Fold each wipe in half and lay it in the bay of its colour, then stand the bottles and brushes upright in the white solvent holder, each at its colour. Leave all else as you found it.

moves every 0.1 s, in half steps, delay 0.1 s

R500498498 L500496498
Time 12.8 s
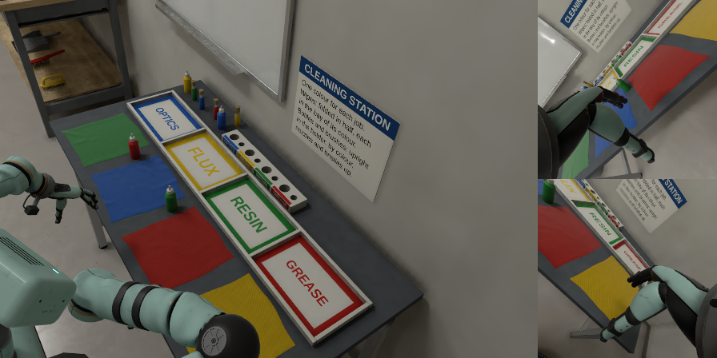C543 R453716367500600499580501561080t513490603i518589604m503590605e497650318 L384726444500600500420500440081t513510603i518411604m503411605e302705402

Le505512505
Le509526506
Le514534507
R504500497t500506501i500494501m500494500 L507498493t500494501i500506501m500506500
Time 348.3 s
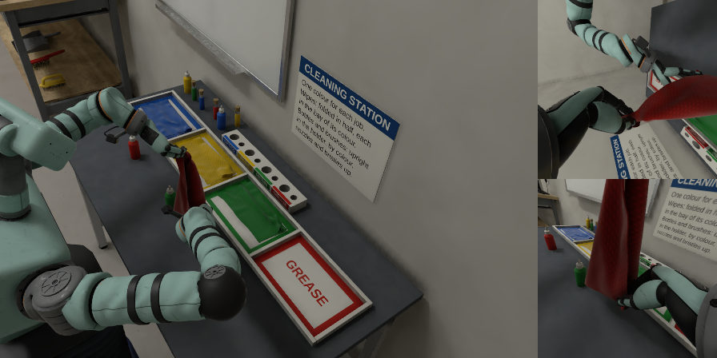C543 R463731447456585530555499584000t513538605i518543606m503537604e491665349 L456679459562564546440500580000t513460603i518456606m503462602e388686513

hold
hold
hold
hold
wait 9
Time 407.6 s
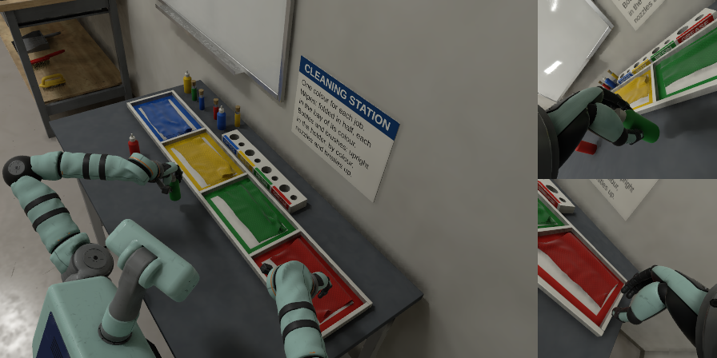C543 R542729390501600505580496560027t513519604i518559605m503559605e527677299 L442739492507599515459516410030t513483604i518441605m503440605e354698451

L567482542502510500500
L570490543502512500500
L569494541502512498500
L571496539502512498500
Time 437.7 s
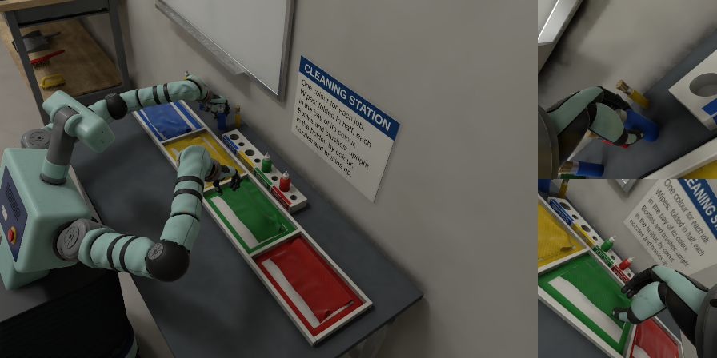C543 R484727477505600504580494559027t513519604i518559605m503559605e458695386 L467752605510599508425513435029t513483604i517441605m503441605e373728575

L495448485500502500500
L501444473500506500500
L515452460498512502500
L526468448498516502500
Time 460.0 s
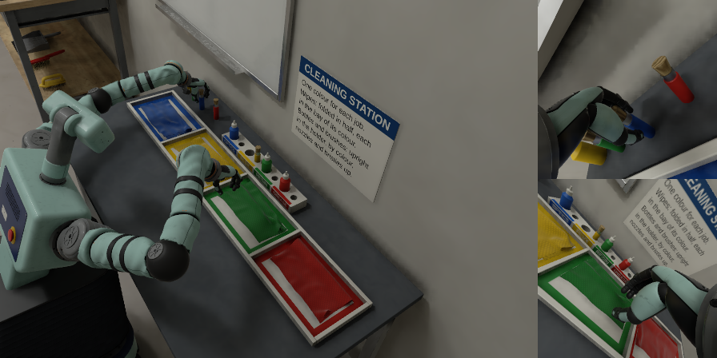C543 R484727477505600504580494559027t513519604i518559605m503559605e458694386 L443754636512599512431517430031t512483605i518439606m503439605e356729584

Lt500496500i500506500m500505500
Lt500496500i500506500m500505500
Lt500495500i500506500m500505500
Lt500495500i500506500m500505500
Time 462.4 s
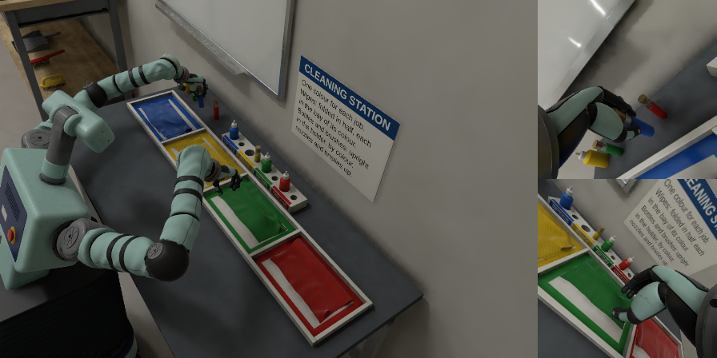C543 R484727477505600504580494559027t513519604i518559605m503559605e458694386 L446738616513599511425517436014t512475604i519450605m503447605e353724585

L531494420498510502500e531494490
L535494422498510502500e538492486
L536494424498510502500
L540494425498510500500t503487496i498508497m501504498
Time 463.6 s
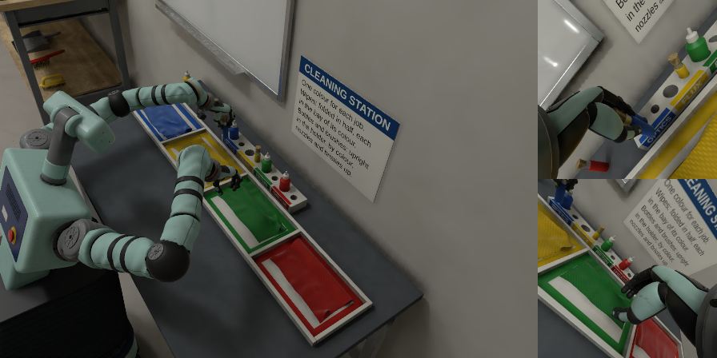C543 R484727476505600504580494559027t513519604i518559605m503559605e458695386 L476739569511599506412512454015t513476604i518449605m504447605e379721570

L551508492500506500500t501487496i499509497m500504499
L542508504
L531506510t501487496
L518504511m500504498
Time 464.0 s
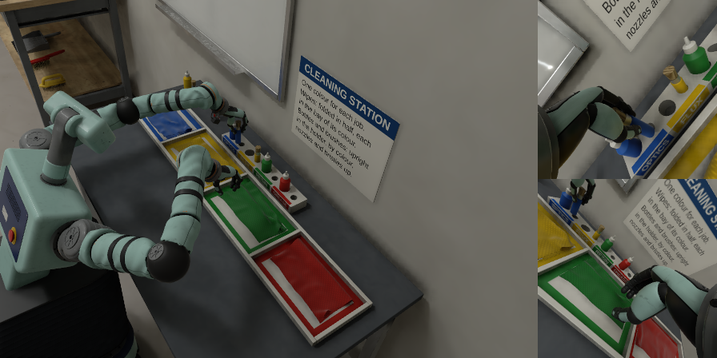C543 R484728476505600504580494559027t513519604i518559605m503559605e458695386 L488741568510599504410511457015t513475604i518449606m503447605e389721560

L507500507
L499498504502500498500
hold
hold
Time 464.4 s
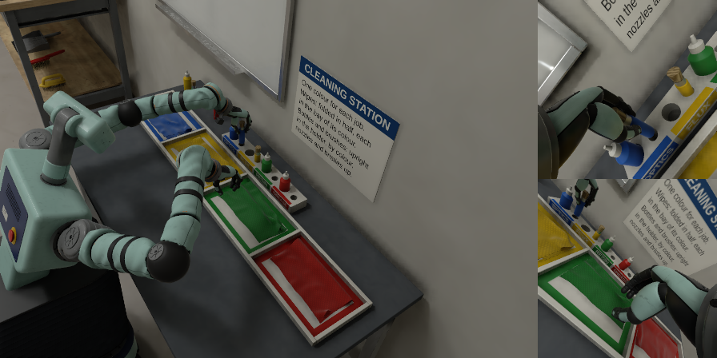C543 R484727476505600504580494559027t513519604i518559605m503559605e458695386 L490742569511599505410512457015t513475604i518449606m503447605e392721556

hold
hold
L494496499
L492496502
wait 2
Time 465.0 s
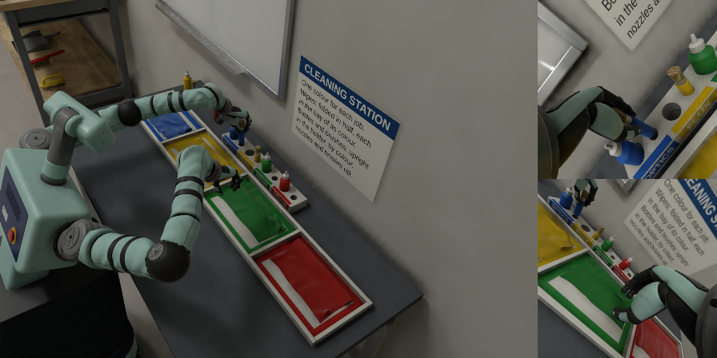C543 R484727476505600504580494559027t513519604i518559605m503559605e458695386 L490742569511599505410512457015t513475604i518449606m503447605e392721557

hold
L496500499
L496504499
L496506501
L496508501
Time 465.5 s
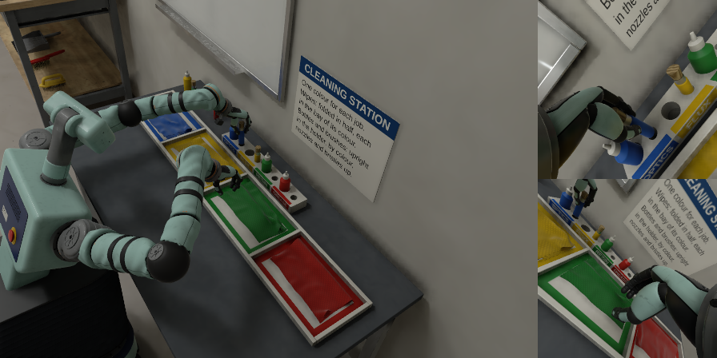C543 R484728476505600504580494559027t513519604i518559605m503559605e458695386 L490743569511599505410512457015t513475604i518449606m503447605e391721557

L496508499
L496510499
L496512499
L496514499
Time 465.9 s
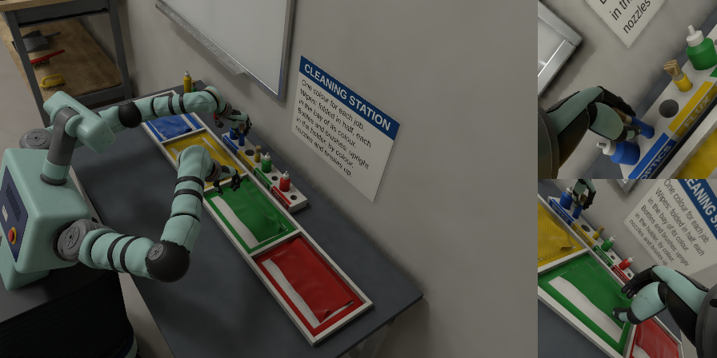C543 R484727476505600504580494559027t513519604i518559605m503559605e458695386 L490746569511599505410512457015t513475604i518449606m503447605e391723557

L494516499
L494516501
L496514501
L496512499
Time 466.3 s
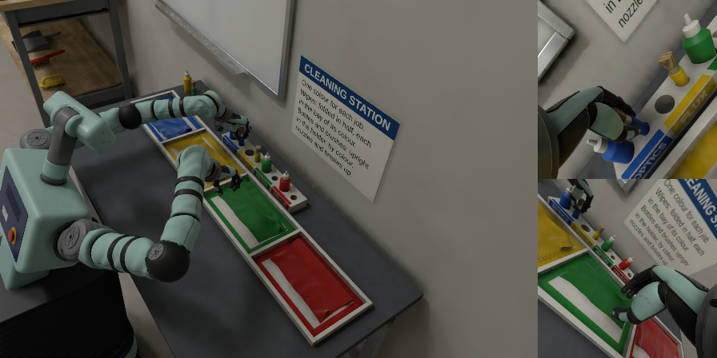C543 R484727476505600504580494559027t513519604i518559605m503559605e458695386 L490750569511599505411512457015t513475604i518449606m503447605e391725559

L495508497
L496504499t500487497
L496502501
hold
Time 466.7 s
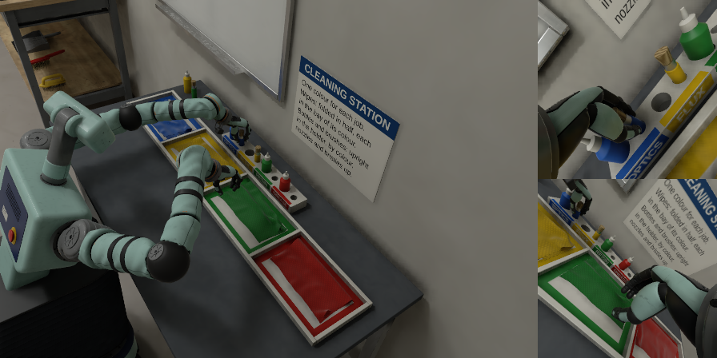C543 R484727476505600504580494559027t513519604i518559605m503559605e458695386 L490752569511599505410512457015t512476604i518449605m503447605e390727559

hold
Lt500490497i499507498m501503499
Lt500497499i500502499m500501499
Lt500501500i500499500m500499500
Lt500501500i500499500m500499500
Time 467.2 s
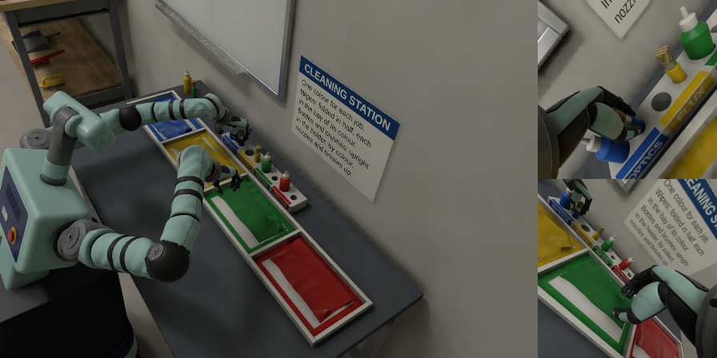C543 R484727476505600504580494559027t513519604i518559605m503559605e458695386 L490752569511599505410512457016t512476605i518449606m503447605e391727559

Lt500502500i500498500m500498500
Lt500502500i500498500m500498500
Lt500505500i500493500m500494500
Lt501507500i500490500m500492500
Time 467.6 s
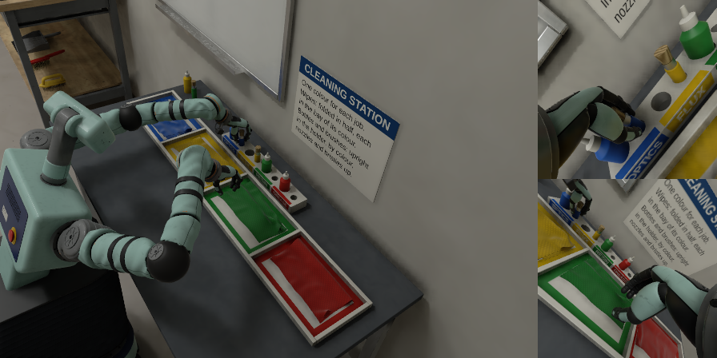C543 R484728476505600504580494559027t513519604i518559605m503559605e458695386 L490753569511599505410512457021t512478605i518446606m503444605e391727559

hold
hold
L496496499t500501500
hold
hold
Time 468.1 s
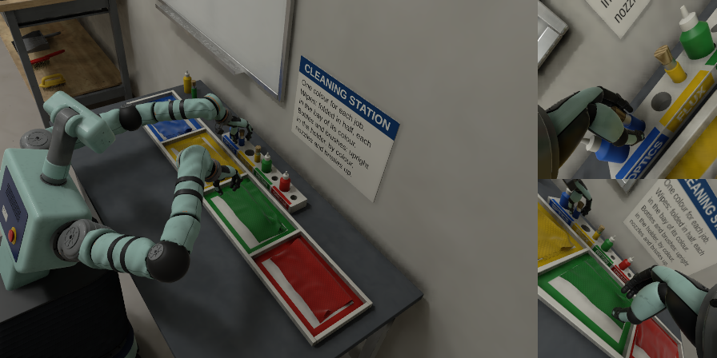C543 R484727476505600504580494559027t513519604i518559605m503559605e458695386 L490753569511599505410512457036t513485605i518436606m503437605e390727559

Li499500500
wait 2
L496484499t500505500i500495500m500495501
L494470499t500511500i500490500m500489501
L494458499i500490500m500490500
L493450497e506470487
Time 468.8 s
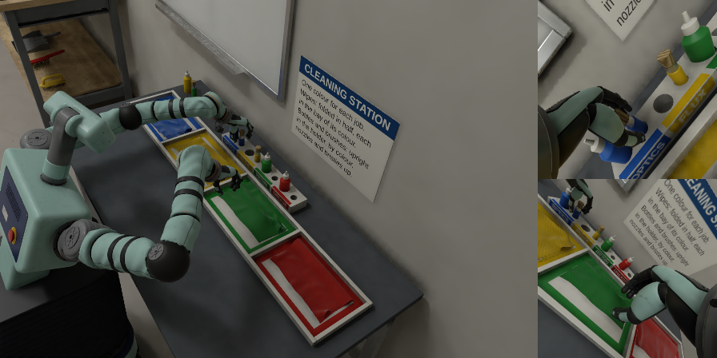C543 R484728476505600504580494559027t513519604i518559605m503559605e458695386 L490750569511599505410512457045t513489605i518432606m503432606e391726559

L493444495502500498500
L487438498501500496500
L468442502503498493500
L449450510503494493500
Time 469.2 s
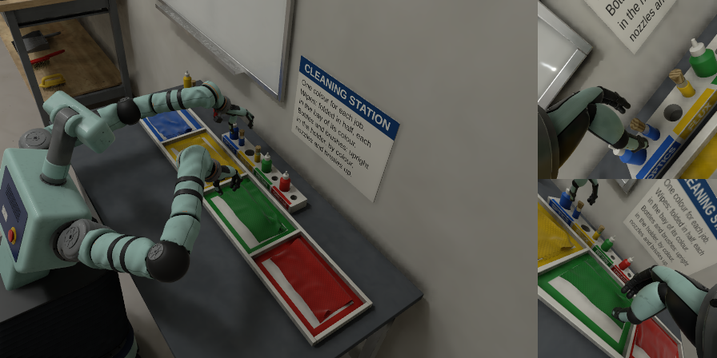C543 R484727476505600504580494559027t513519604i518559605m503559605e458695386 L489738569513599506411514457057t513495605i517426606m503426605e390719558

L434464525501490496500
L426478537502488498500
L429488551502486498500
L435496562500484498500
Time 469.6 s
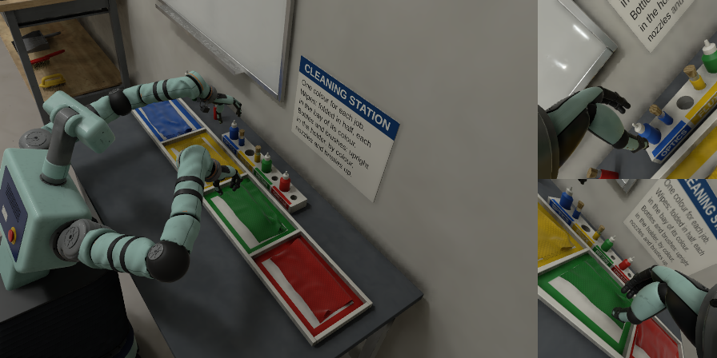C543 R484727476505600504580494559027t513519604i518559605m503559605e458695386 L476730574517598509414519452057t513496605i517426606m503426605e379718569

L440498567500484500500e452502534
L442498569502486500500e453500530
L442498569502488500500
L442498569500488500500
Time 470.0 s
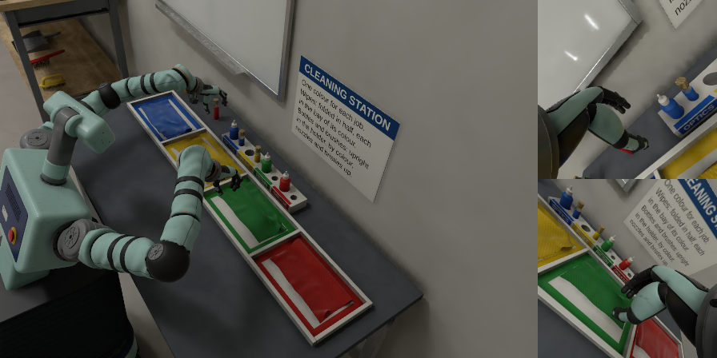C543 R484728476505600504580494559027t513519604i518559605m503559605e458695386 L463730588517598512421521442057t513496605i517426606m503426605e367719578

L444500568500490498500
L446500568502490498500
L446498568504490497500
L444498568504490499500
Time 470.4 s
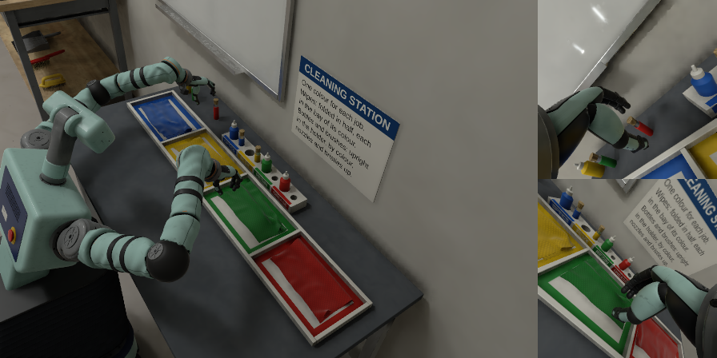C543 R484727477505600504580494559027t513519604i518559605m503559605e458695386 L451731604517597514426522436057t513496605i517426606m503426605e356720583

L447500570502488498500
L451498571504488497500
L453500573504490497500
L454500574504490497500
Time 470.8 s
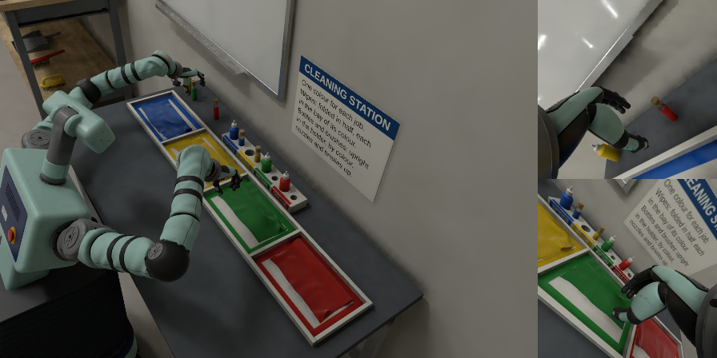C543 R484727477505600504580494559027t513519604i518559605m503559605e458695386 L440731620518597518432525431057t513496605i517426606m503426605e347721586

L458498574504490497500
L460500575504488497500e492500502
L462502577504488497500e500498500
L465500578504488499500
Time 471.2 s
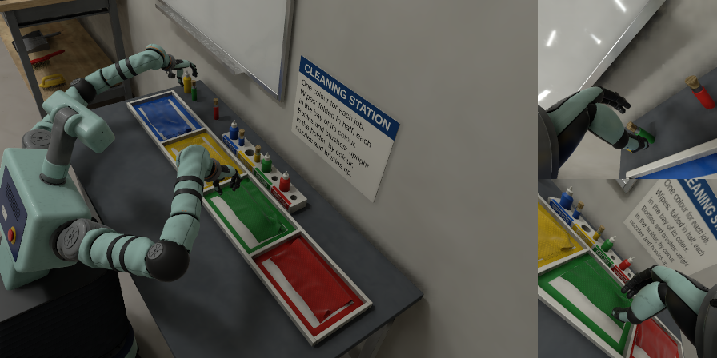C543 R484727477505600504580494559027t513519604i518559605m503559605e458695386 L430732637518596521438528426057t513496605i517426606m503426605e342722587

L469502578504488499500
L475504578502488500500
L485508578502490500500
L492516571502492500500
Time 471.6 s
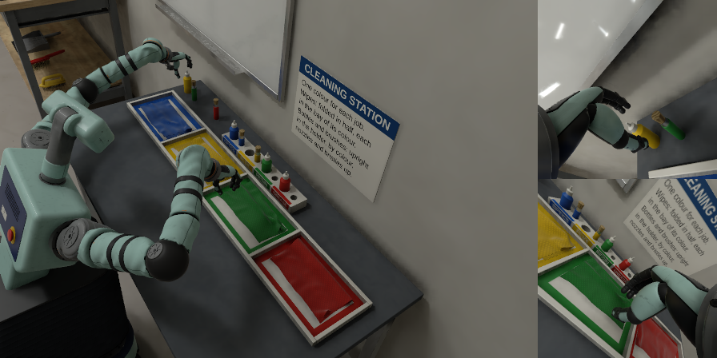C543 R483727477505600504580494559027t513519604i518559605m503559605e458694386 L424733656517596524445529422057t513496605i517426606m503426605e345721587

L498532551502494500500
L504544530
L504548511
L502546502
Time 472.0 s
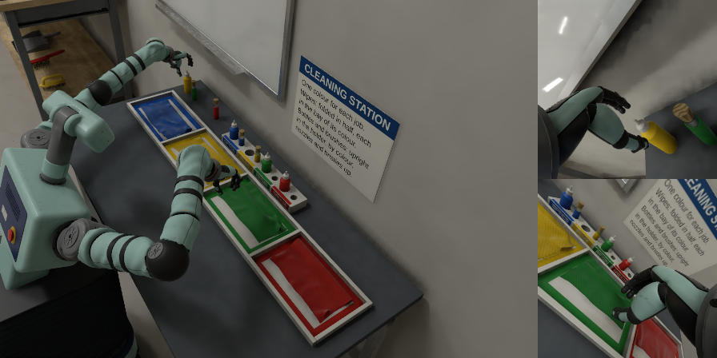C543 R484727477505600504580494559027t513519604i518559605m503559605e458694386 L423740668516596524448529419057t513496605i517426606m503426605e359720582

L499540496
L498534492
L498526492
L497518495
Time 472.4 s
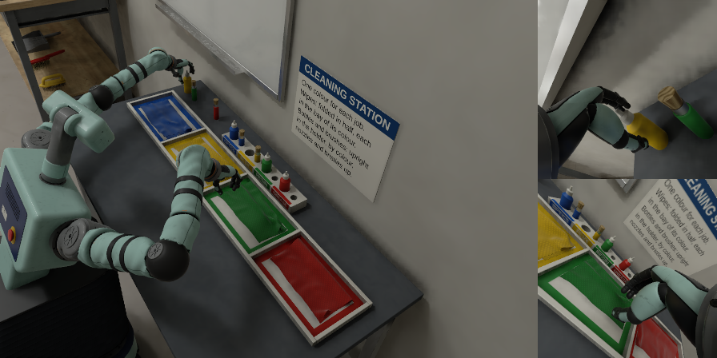C543 R484727477505600504580494559027t513519604i518559605m503559605e458694386 L424750669516596525448530420057t513496605i517426606m503426605e358726583

L497508495
hold
hold
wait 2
L496496493
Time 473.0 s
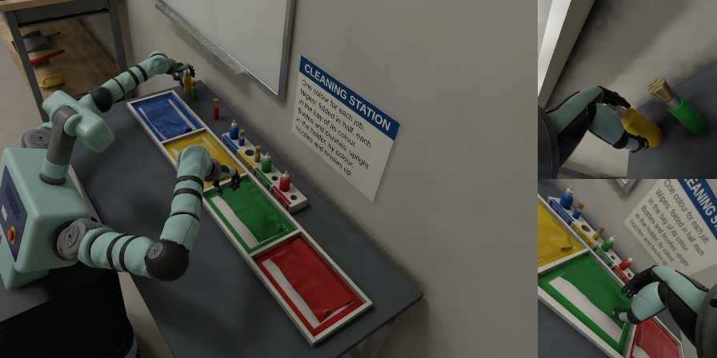C543 R484727477505600504580494559027t513519604i518559605m503559605e458694386 L424753669516596525448530420057t513496605i517426606m503426605e357728584

L498496488
hold
hold
hold
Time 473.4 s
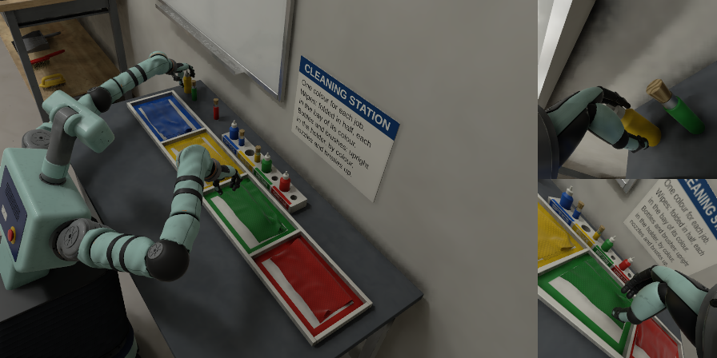C543 R484727477505600504580494559027t513519604i518559605m503559605e458694386 L424753669516596525448530420057t513496605i517426606m503426605e356728584

Lt500496500i500503500m500505500
hold
Lt500496500i500503500m500505500
Lt500496500i500503500m500505500
Lt500496500i500504500m500505500
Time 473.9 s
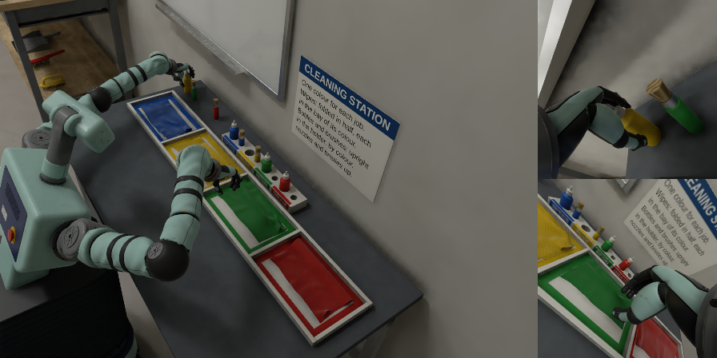C543 R484727477505600504580494559027t513519604i518559605m503559605e458694386 L424753669516596525448530420049t513492605i517429606m503431605e356728584

Lt500496500m500505500
Lt500496500i500504500m500505500
Lt500496500i500505500m500505500
Lt500496500i500505500m500505500
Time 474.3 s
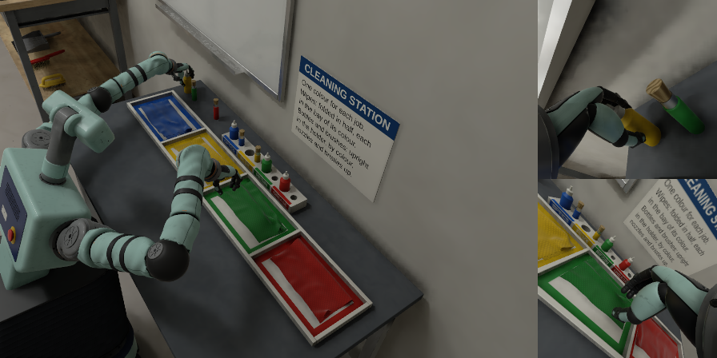C543 R484727477505600504580494559027t513519604i518559605m503559605e458694386 L424753669516596525448530420039t513487605i517433606m503437605e356728584

Lt500496500i500506500m500505500
Lt499500500i500506500m501500500
Lt500501500i500506500m500499500
Lt500496499i500503499m500502499
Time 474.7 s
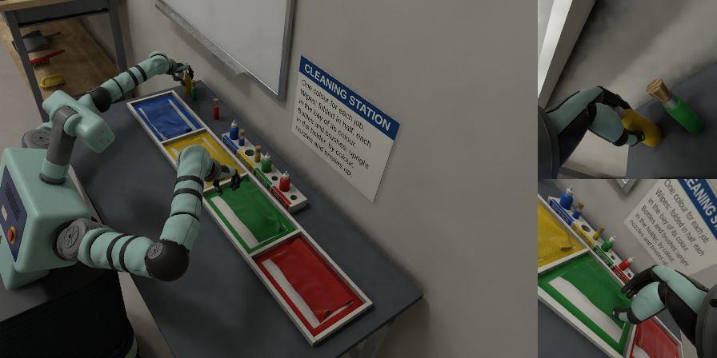C543 R484727477505600504580494559027t513519604i518559605m503559605e458694386 L424753669516596525448530420034t513486605i517440606m504439606e356728584

Lt501488498i500505498m500505499
Lt501485497i500507498m500506498
Lt501488498i500506499m500504499
Lt501487498i500507499m500504499
